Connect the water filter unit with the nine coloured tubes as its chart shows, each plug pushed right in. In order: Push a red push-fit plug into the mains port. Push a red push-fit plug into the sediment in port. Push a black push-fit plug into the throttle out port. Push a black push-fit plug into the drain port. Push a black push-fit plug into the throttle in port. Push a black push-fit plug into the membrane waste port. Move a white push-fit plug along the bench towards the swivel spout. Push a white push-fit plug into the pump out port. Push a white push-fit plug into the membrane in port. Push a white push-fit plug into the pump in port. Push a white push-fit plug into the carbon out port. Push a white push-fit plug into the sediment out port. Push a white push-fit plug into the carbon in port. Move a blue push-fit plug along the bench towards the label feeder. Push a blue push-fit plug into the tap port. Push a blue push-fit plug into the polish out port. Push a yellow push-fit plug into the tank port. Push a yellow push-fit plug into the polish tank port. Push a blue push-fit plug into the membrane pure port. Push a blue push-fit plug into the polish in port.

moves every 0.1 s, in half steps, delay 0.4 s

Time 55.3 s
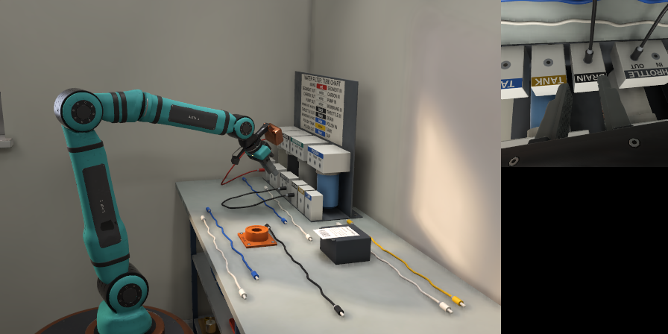C514 R521619714549581533443500582029

R493490446487456512500
R495494445486456510500
R497498445486456508500
R496500443484456509500
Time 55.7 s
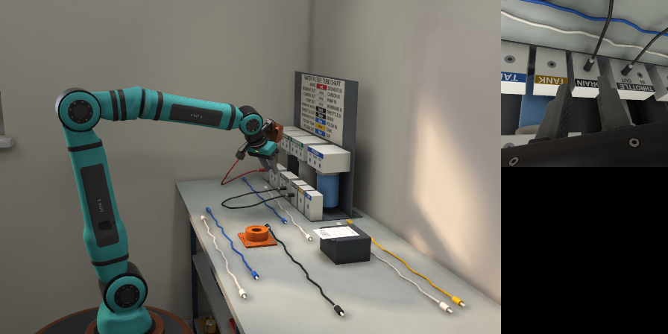C514 R520615706533586539424500565029

R496500441483456507500
R496502441483456507500
R498504440483458505500
R498504440483458505500
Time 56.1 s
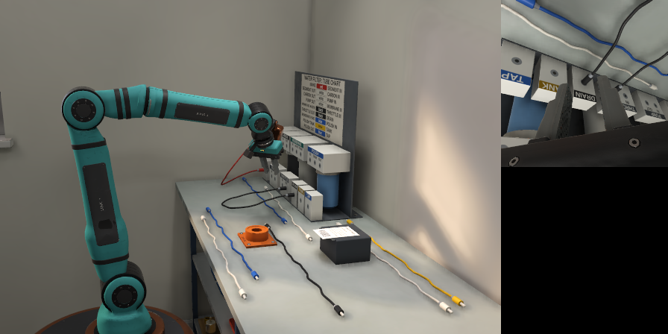C514 R519615697519590539410500543029

R497504438482458503500
R497506438482456503500
R497504438482456501500
R498504440482456501500
